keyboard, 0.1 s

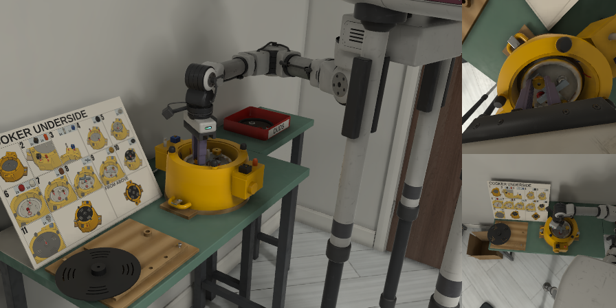R -65 560 1229, 0 100 0, -45 0 89, 23. Base. Camera 1447, 2 41 91, 100 -4 0

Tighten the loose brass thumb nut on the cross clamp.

> e13 x23
